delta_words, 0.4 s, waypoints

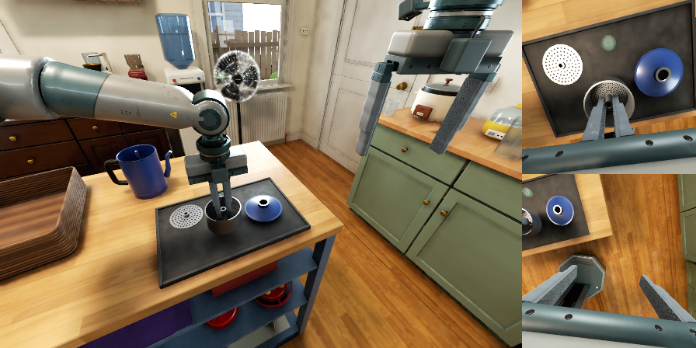R 245 167 320, 0 100 0, 100 0 5, 128. L -99 387 381, 0 100 0, 94 0 35, 14. Base. Camera 466, 0 58 82, 100 0 0

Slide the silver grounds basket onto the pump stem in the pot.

R left 1 tipaway 0 L left 105 up 122 away 64 tipaway 0 close 14 B500500500
